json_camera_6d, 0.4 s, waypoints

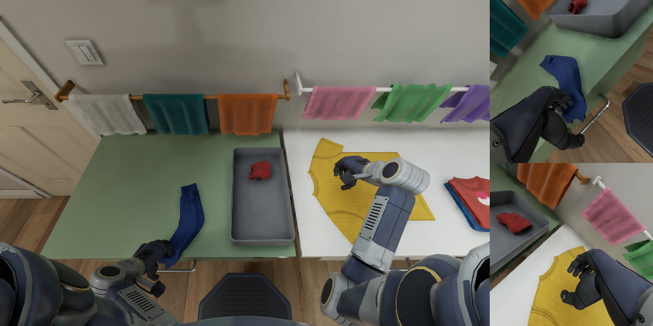R 324 57 675, 0 57 82, -9 -82 57, 37, tips 15 21 124, 21 73 125, 4 73 125, -13 73 122, -28 76 109. L -273 335 664, -4 68 73, -23 71 -67, 63, tips 15 -8 124, 21 -86 126, 4 -86 125, -13 -86 122, -28 -89 109. Base. Head 0 55. Camera 1559, 0 -57 -82
{"right": {"position": [0.324, 0.057, 0.675], "rotation": [-0.996, 0.072, -0.049, -0.087, -0.817, 0.570], "gripper": 0.037, "thumb": [0.015, 0.021, 0.124], "index": [0.021, 0.073, 0.125], "middle": [0.004, 0.073, 0.125], "ring": [-0.013, 0.073, 0.122], "little": [-0.028, 0.076, 0.109]}, "left": {"position": [-0.273, 0.335, 0.664], "rotation": [0.972, 0.196, -0.132, -0.233, 0.706, -0.668], "gripper": 0.063, "thumb": [0.015, -0.008, 0.124], "index": [0.021, -0.086, 0.126], "middle": [0.004, -0.086, 0.125], "ring": [-0.013, -0.086, 0.122], "little": [-0.028, -0.089, 0.109]}, "base": [0.000, 0.000, 0.000], "head": [0.000, 0.961]}

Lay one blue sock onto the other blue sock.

{"right": {"position": [0.324, 0.057, 0.675], "rotation": [-0.996, 0.072, -0.049, -0.087, -0.817, 0.570], "gripper": 0.037, "thumb": [0.015, 0.021, 0.124], "index": [0.021, 0.072, 0.125], "middle": [0.004, 0.073, 0.125], "ring": [-0.013, 0.073, 0.122], "little": [-0.028, 0.075, 0.109]}, "left": {"position": [-0.273, 0.343, 0.670], "rotation": [0.972, 0.195, -0.133, -0.236, 0.839, -0.491], "gripper": 0.067, "thumb": [0.015, -0.006, 0.124], "index": [0.021, -0.089, 0.125], "middle": [0.005, -0.089, 0.125], "ring": [-0.013, -0.089, 0.122], "little": [-0.028, -0.090, 0.109]}, "base": [0.000, 0.000, 0.000], "head": [0.000, 0.961]}
